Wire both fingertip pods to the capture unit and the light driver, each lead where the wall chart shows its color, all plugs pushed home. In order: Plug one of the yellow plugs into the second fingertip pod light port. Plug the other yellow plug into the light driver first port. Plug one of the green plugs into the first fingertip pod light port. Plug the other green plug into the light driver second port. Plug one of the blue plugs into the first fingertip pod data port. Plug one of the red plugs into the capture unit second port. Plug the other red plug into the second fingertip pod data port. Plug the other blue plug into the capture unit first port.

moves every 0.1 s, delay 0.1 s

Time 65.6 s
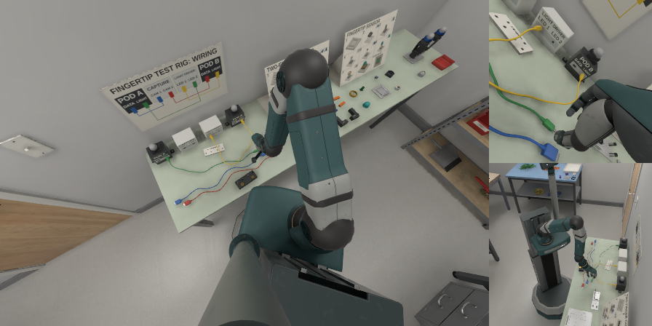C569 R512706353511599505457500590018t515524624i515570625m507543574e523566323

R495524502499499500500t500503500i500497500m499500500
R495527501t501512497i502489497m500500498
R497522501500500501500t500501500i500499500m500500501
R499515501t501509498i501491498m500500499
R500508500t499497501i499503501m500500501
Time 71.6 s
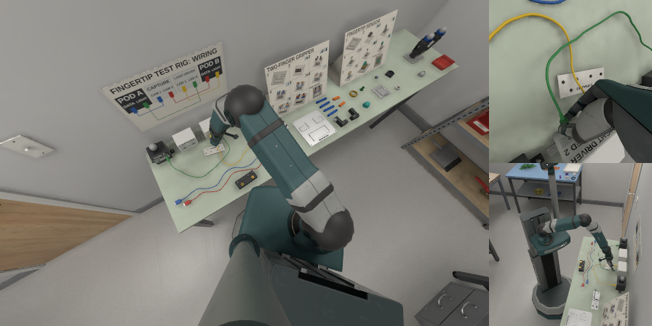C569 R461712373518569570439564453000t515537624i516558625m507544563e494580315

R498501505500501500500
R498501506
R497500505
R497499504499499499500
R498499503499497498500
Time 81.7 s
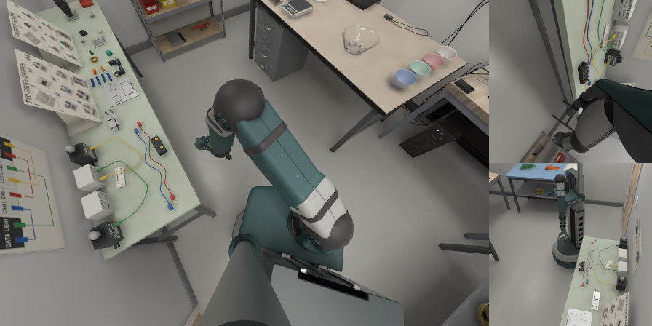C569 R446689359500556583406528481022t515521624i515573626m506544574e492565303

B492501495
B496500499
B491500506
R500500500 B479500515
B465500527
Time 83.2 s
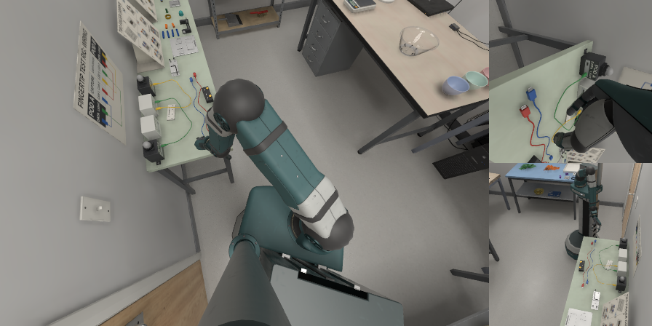C569 R446689359500556583406529481022t515521624i515573626m506544574e492565304

R501501503
hold
R500500500
hold
hold
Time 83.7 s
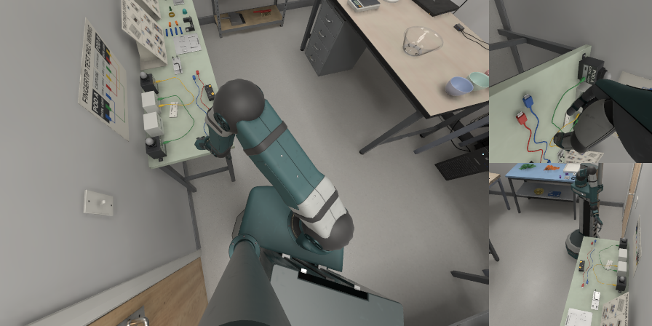C569 R446689359500556583406528481022t515521624i515573626m506544574e492565303

hold
hold
hold
R500503499499502503500 B500500500
R500508498497505506500
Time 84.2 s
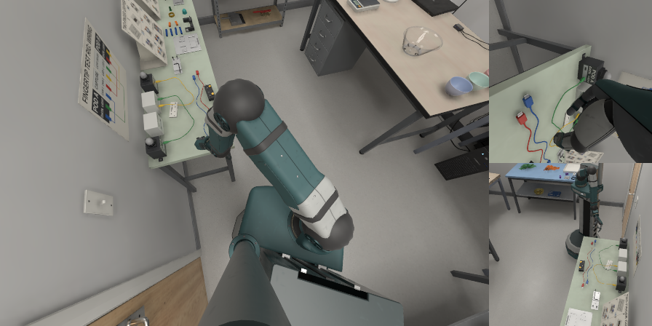C569 R445690359500556583405527482022t515521624i515573626m506544574e491566303

R499515497494508510500
R498521496492510513500
R498528498492511514500
R499531501493510513500
R499528503495507509500
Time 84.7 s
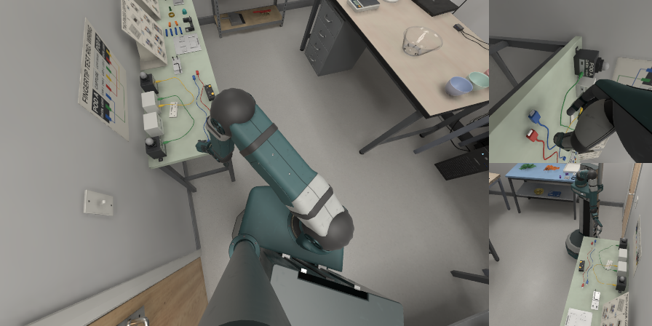C569 R445703358501566575400504497022t515521624i515573626m506544574e487577308

R499521503498504505500
R500511502
hold
hold
hold
hold
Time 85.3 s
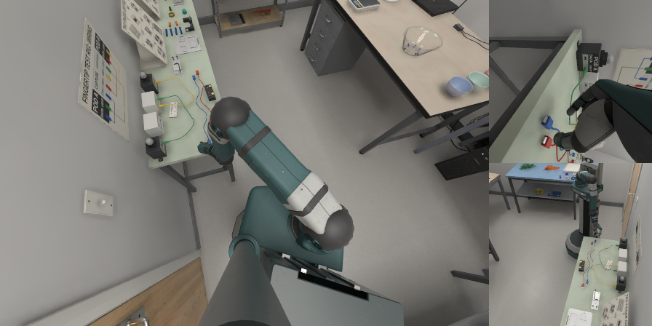C569 R445708358501568573400500501022t515521624i515573626m506544574e486583310

hold
R500500499
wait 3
R498506505t500502500i500496499
R495513511499501500500t501508499i501491498m500500499
R494520516499502500500t500503500i500496500m500500501
R495522518t501508499i501492499m500500498
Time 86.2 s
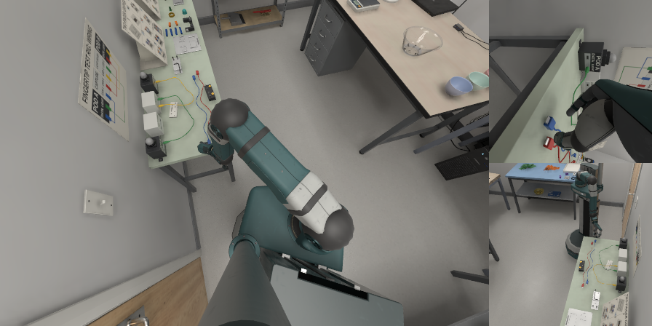C569 R443712362501568573400500502016t515525624i516567624m506544573e486589311

R497519514500501500500t499498501i499503501m500500501
R498513509500501500500
R499506504t499496501
Rt500498500
Ri500502500
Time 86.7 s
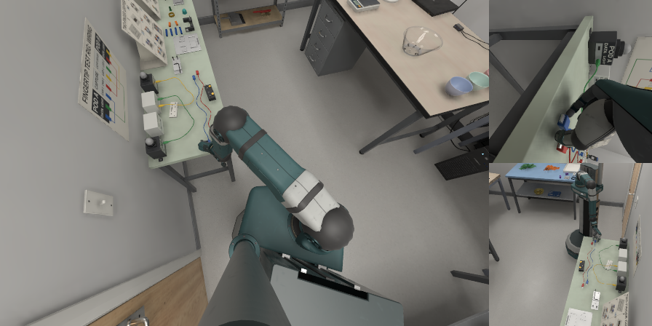C569 R442719367503568573400500504017t514524625i515569625m506544574e486595313

hold
Rt501506500i500496500
hold
Ri500495500
Rt501505500i501495500
Rt501505500i501495500
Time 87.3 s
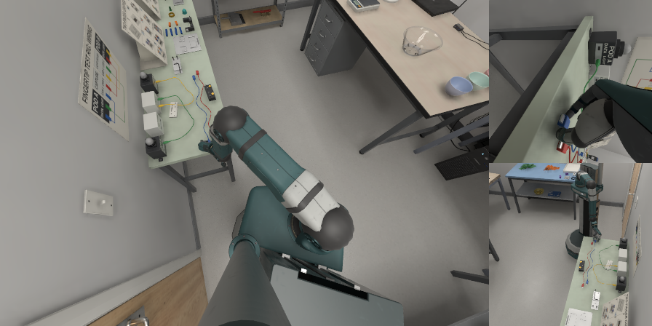C569 R442719367503568573400500504010t515529625i515565626m506544574e486595313

Ri501494500
Rt500501499i500497499
Rt501505498i501494498m500500498
R501501500499500500500i501494498m500500497
R500500501495502500500t501506499
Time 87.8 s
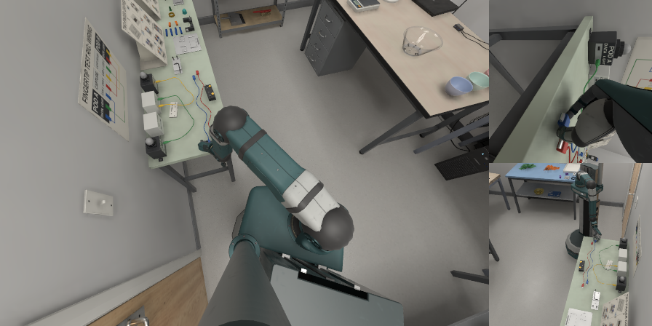C569 R442719367503569573400500504007t515532624i515563625m506544573e486595313

R500500502491505501500m500500497
R500500502487508502500m500500497
R499500503483511502500m500500497
R499500503481514503500
R500500503481516504500m500500497
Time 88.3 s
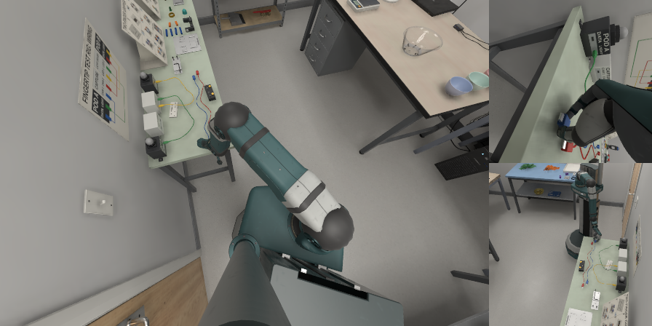C569 R441719367511584553402500520006t514532624i515562625m506544569e487591314

R501501503481518505500
R501501504482519506500
R501502504484519507500
R502502504485520507500
R502502503486521508500
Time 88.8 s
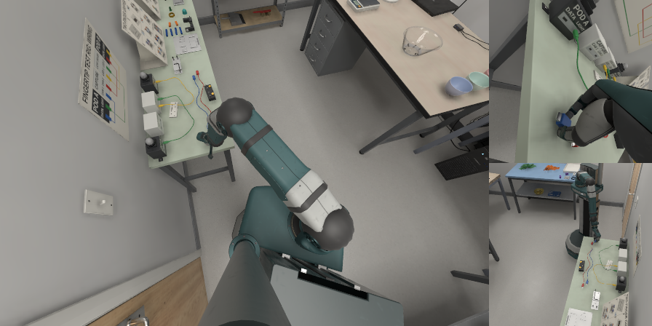C569 R441719368512597520415500552006t514532624i516562625m507544567e489589315

R503503503488521509500
R503503503489521510500
R503503503489521511500
R504503502490522511500
R504503501491522512500
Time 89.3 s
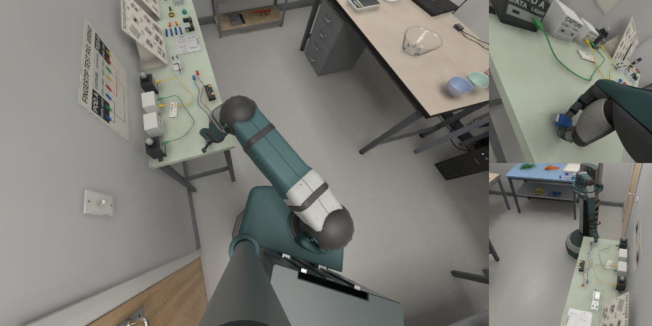C569 R442719368497600498440500580006t513532624i516562625m507544567e491589316

R504503501492521513500
R504503501493521514500t504505499
R504503500494521515500
R504504500495520516500
R504504499496519517500
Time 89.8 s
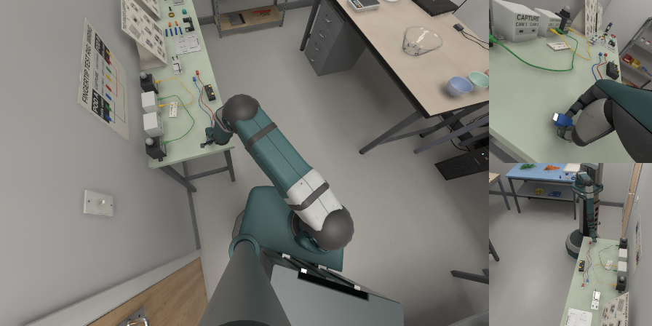C569 R442719368468595492474500597006t515533624i516563625m507544567e492590318

R504504499497518518500
R504505499498517520500
R504505499499516520500
R504505498499514519500t499504499
R503505498500511518500
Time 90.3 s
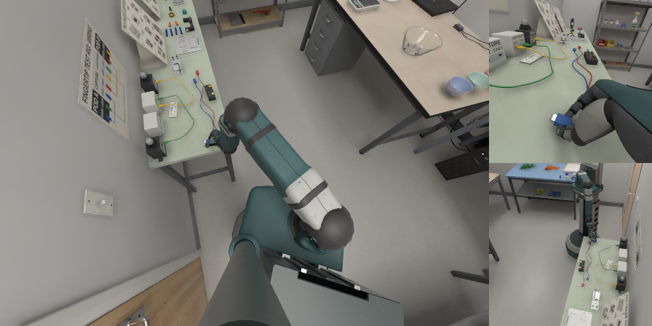C569 R443719368437578502504500600006t517532624i516562625m507544567e492596319

R502504499501508514500
R502504499501505510500
R501503500500503506500
R501503500500501502500
R500502500
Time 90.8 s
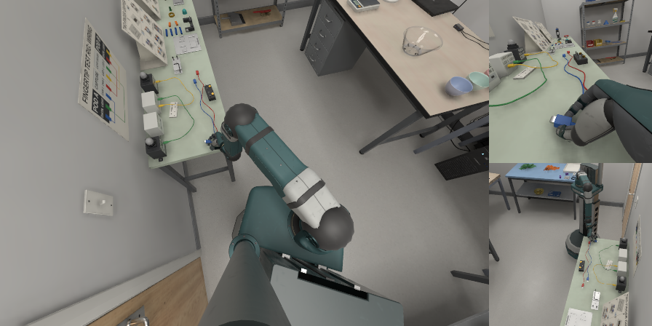C569 R443719368426567509512500599006t517532624i516562625m507544567e492601320

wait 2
Rt499507498i500493498
R500501500t500515495i502485495
R500494500t501523491i504477491m500500499
R500484499t501524490i504475490m500501498
R496470499500499500500t502521492i503478491m500500497
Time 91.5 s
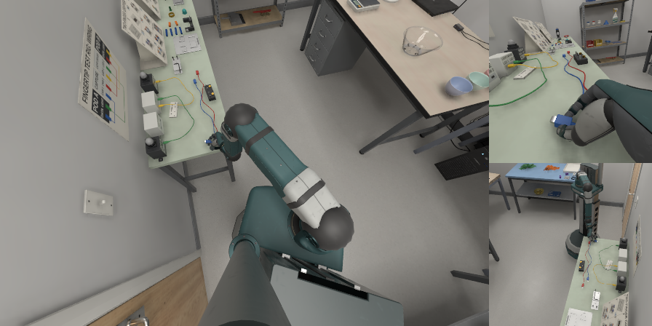C569 R443718368426567509512500599004t515534624i519562625m507544566e492597319

R491461498500498499500t502513496i497486495m500501497
R480456495500495497500t506509498i495489496
R468456492499492495500t507509498i496489496
R456466490499490494500
R448479487500488493500t503513496i501488496
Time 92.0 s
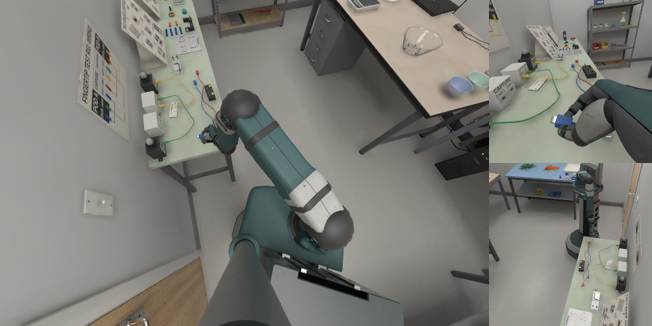C569 R433697365429571502504500600003t516534624i516560625m507545563e491579311

R444496486500488493500t501511496i502490497
R443508486500488493500
R446519486500489494500t500513496i502487496
R451526487500490496500t500515495i502484494
R460529489500493497500t500517494i503482493
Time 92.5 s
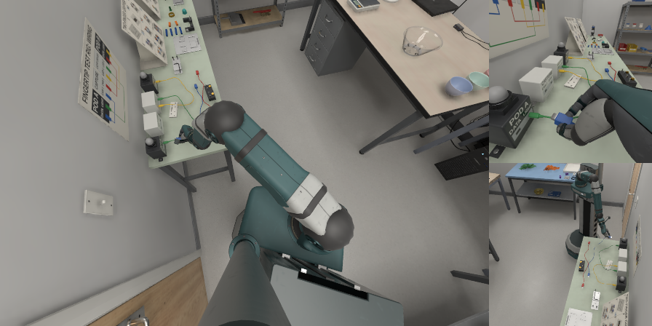C569 R405700358439579488482501598003t517535624i516560625m507545563e480588305

R470528492500495498500t501520492i504479491
R481524495500497499500t501522491i504477490
R489517497501498500500
R495509499t502522491
R499503500t505515495i496484493
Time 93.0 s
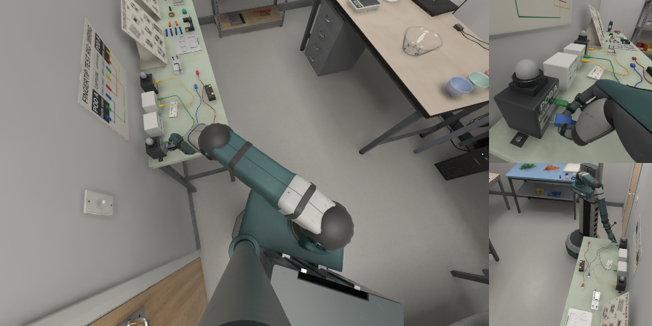C569 R392712354443580484475502597000t512536623i524558625m507545563e476602303

Rt509507498i493491496
Rt510507498i494491496
Ri498492497
Rt503511497
hold
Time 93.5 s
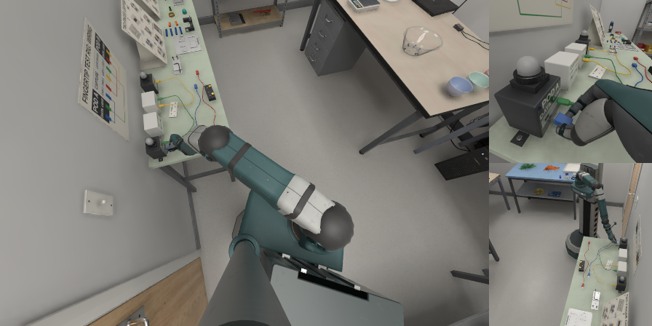C569 R392712354443580484475501597004t519534624i516560625m507545563e476602303

Rt499510497
R500500499
hold
R500501498500500500500
hold
